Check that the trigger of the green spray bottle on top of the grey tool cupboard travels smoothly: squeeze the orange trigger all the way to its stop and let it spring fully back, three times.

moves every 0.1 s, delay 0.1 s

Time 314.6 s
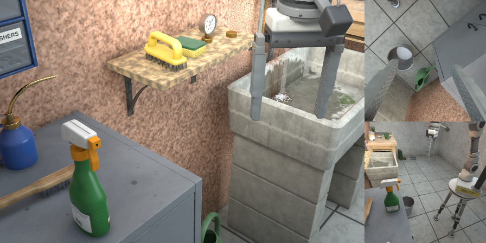C532 R537576373500600500400500494080e602523320

hold
R496502501498502501500
R491505503494504503500
R484509506490507505500
R479512508486509507500
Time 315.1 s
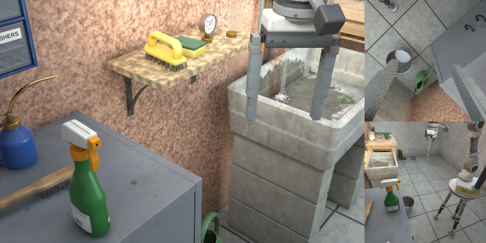C532 R535577374498600495400498497080e601524321

R475513510484511509500
R473514510483511509500
R474513510483511509500
R473513510483511509500
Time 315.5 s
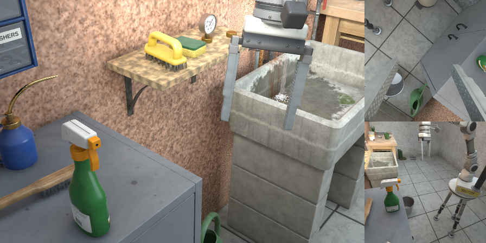C532 R525582377486596476401488512080e596529331

R474512511484512510500
R473512511484512510500
R474512511483512509500
R474512512483511509500
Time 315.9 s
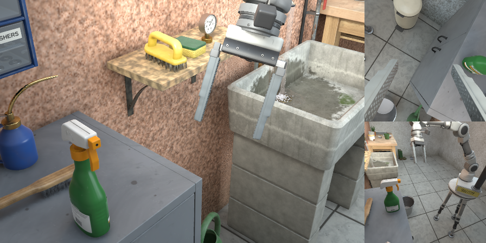C532 R515586381470587460407481530080e592537342

R474512512483511509500
R473511512484511509500
R473511513483512509500
R473511513484512509500
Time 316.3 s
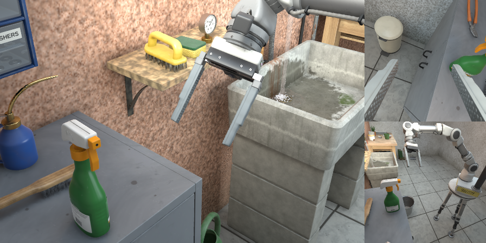C532 R505591386454572448414480548080e590546352

R474511513483512510500
R473511512484511510500
R474511513483511509500
R473510512484511509500
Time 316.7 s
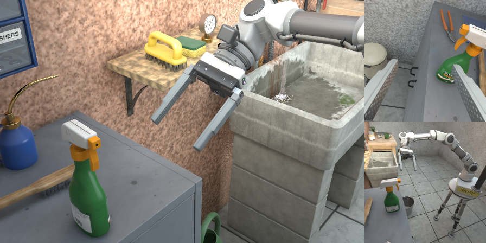C532 R495595390438554442425483564080e589555360

R473510513483512509500
R472509513483512509500
R472510512483512509500
R472510511484512509500
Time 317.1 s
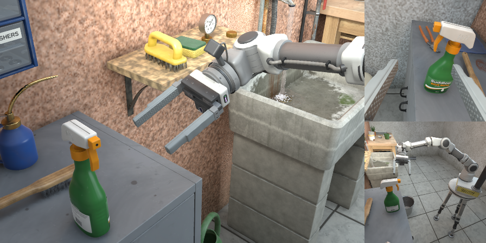C532 R485598395425533443437491577080e588564366

R475509509485511508500
R479507508487509507500
R485504505491506505500
hold
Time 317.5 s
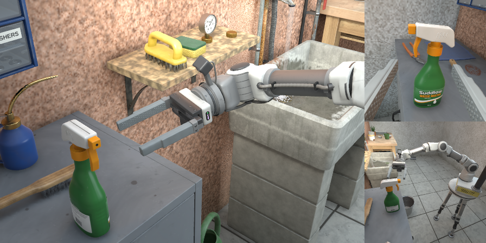C532 R476602398415515449448501586080e586571370

hold
hold
R497501498
R483503488
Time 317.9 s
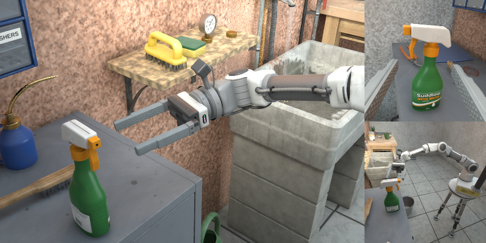C532 R475602399415513450450502586080e586573371

R466505478
R457506473501500500500
R459506475
R467505480
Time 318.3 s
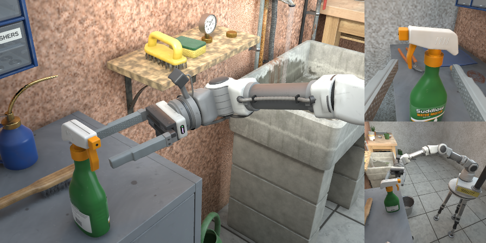C532 R463604391415513450449501586080e580575368

R474504485
R482502491
R489501494
R495501497
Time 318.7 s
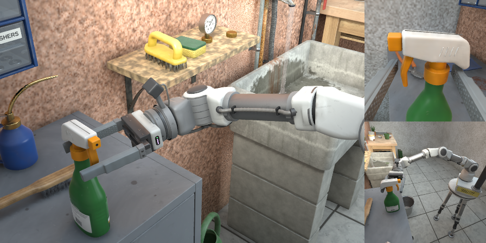C532 R454605386415513450449501586080e574579365

hold
hold
hold
R499500501501500501486
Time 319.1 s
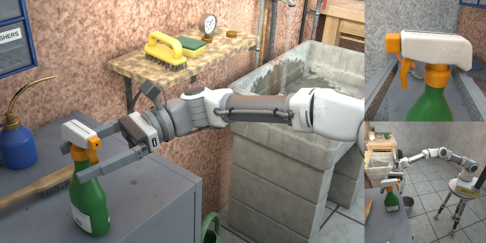C532 R453605385415513450449501586080e573579365

R498500502502500502476
R497500503503500503500
R498501503503500503478
R498500502
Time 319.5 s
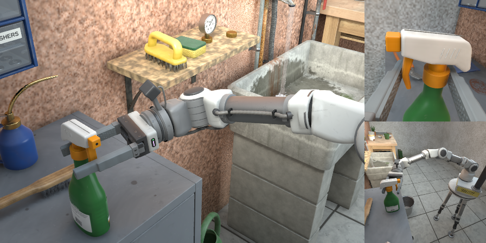C532 R452605386414512450450497586054e572580365

R499500501501500501500
hold
hold
R501500499499500499500
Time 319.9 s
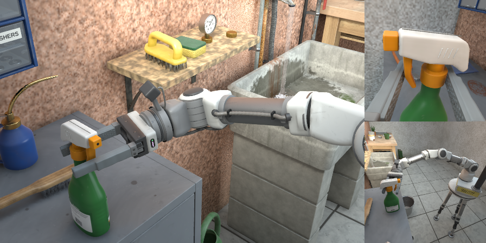C532 R452605386414512450449496586053e572581365

R502499498498500498510
R503499497497500497504
R502499498497500497511
hold
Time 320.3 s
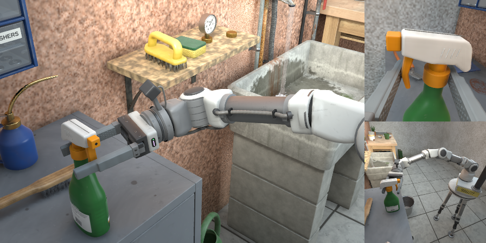C532 R453605386414513450449499586062e572580365

R501500499499500499500
hold
R500500500500500500494
R499500501501500501500
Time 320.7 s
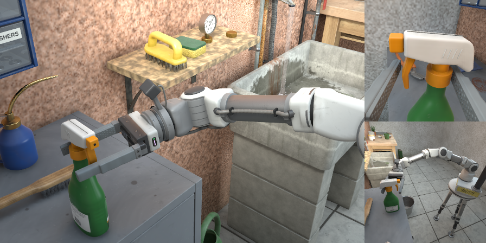C532 R453605385415513450449501586072e573579365

R498501502502500502487
R498501502503500503500
R497501502503500503490
R498501502502500502490
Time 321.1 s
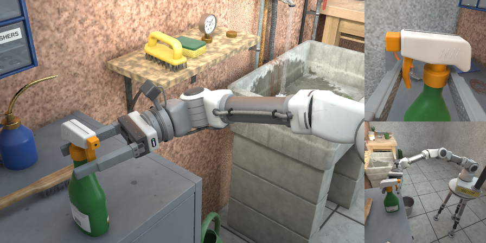C532 R453605386414512450449497586055e572580365

R499500501501500501490
R499500501501500501490
R499500500501500500490
hold
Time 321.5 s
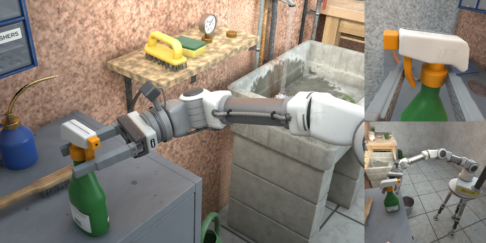C532 R452605386414511450449496586053e572582365

R500500500
hold
R501500500500500500500
R502500499499500499500
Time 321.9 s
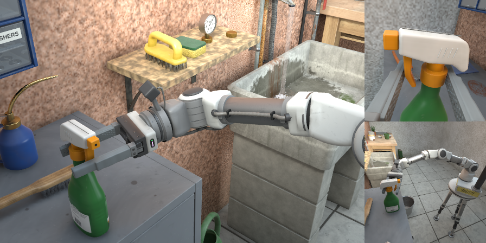C532 R452605386414512450449496586053e572582365

R502499498497500497510
R503499497496500496504
R502499498497500497511
hold
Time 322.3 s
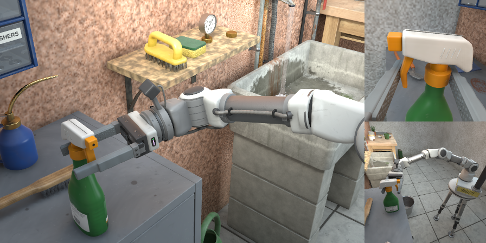C532 R453605386415513450449500586060e572580365

R500500500
hold
R499501500501500500494
R499501501502500502500
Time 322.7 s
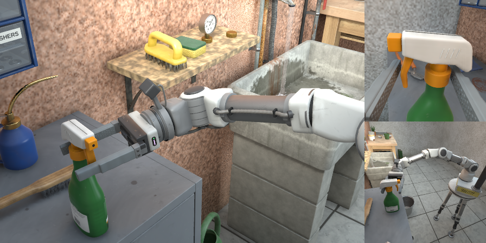C532 R453605385415513449449501586071e572580365

R498501502503500503490
R498501503503501503500
R498500502502500502490
R498500502502500501490
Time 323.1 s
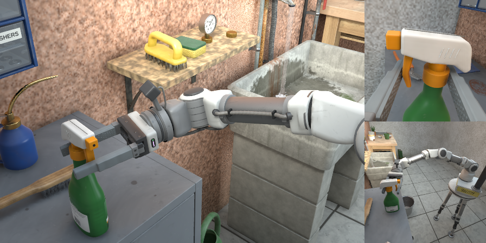C532 R452605386414512450450497586054e572581365

R499500501501500501490
R499500500501500501490
R500500500500500501490
hold
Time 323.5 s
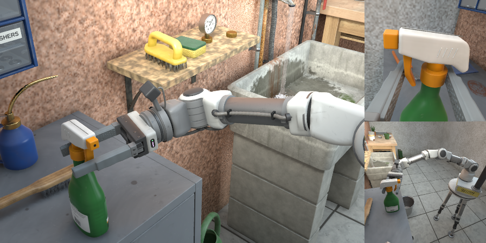C532 R452605386414512450449496586053e572581365

hold
R501500499499500499500
R502500498498500498510
R503499497497500497504
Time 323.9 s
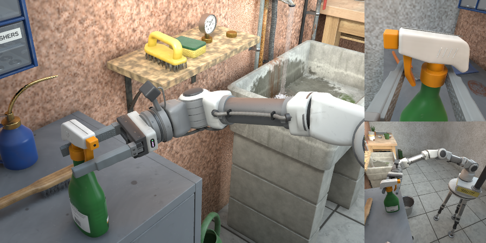C532 R452605386414512450449496586053e572582365

R502499498497500497522
R501499498498500498500
hold
hold
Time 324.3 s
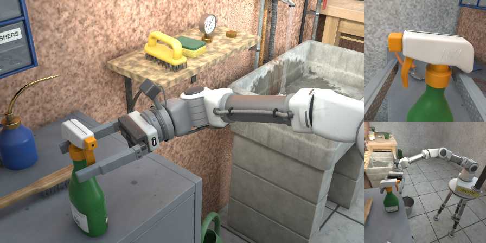C532 R453605385415513450449501586080e573580365

hold
hold
R506502505
R514504510
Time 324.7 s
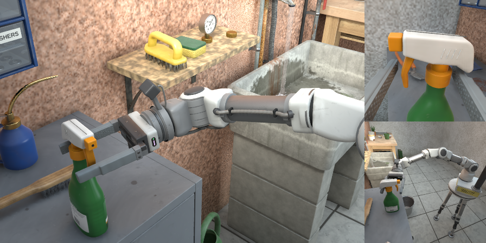C532 R453605385415513450449501586080e573579365

R529503519
R541501524
R549499528
R549500528
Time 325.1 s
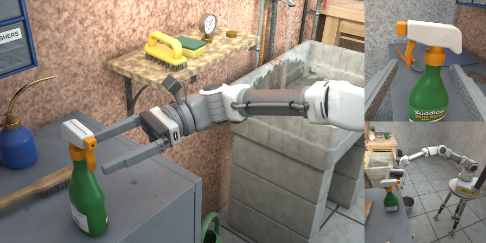C532 R464606392414513450450501586080e579577368

R543500525
R535501521
R520501512
R509500505
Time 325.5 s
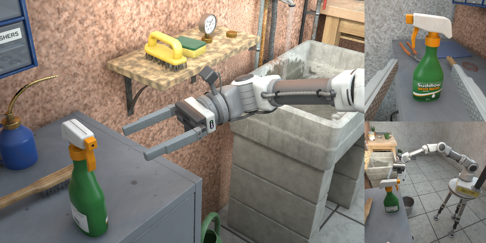C532 R480606401414513450450501586080e589574372

hold
hold
hold
hold
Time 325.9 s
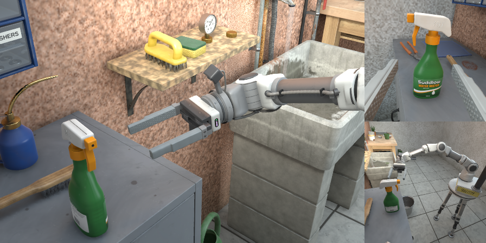C532 R481606402414513450449501586080e590574373

hold
hold
hold
hold
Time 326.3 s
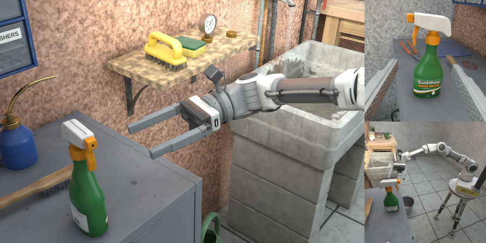C532 R481606402415513450449501586080e590574373

hold
hold
hold
hold
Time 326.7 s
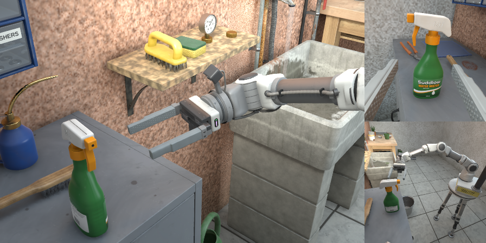C532 R481606402415513450449501586080e590574373

hold
hold
hold
hold
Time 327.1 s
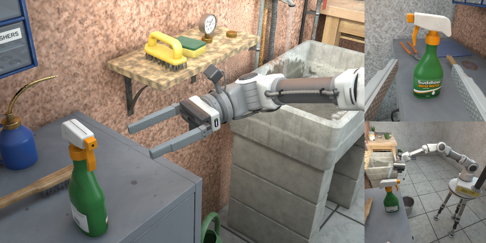C532 R481606402415513450449501586080e590574373

done
